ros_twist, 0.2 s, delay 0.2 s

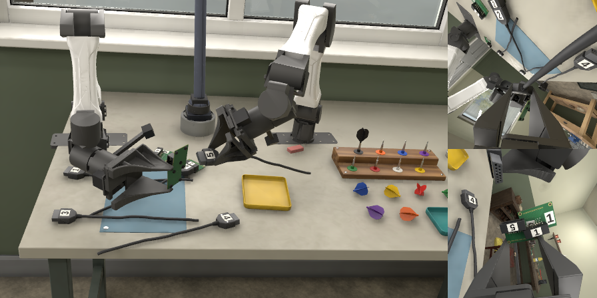R 462 -124 930, 64 76 -6, 13 -3 99, 54. L 381 -14 934, -9 -82 -56, 87 20 -44, 36. Camera 1352 -203 1500, -86 18 -49, 16 98 8

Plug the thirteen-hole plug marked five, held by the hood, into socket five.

right_twist: {linear: {x: 0.000, y: 0.000, z: 0.000}, angular: {x: 0.00, y: 0.00, z: 0.00}}
right_gripper: {position: 0.044}
left_twist: {linear: {x: -0.003, y: -0.007, z: 0.019}, angular: {x: -0.31, y: 0.49, z: 0.42}}
left_gripper: {position: 0.026}
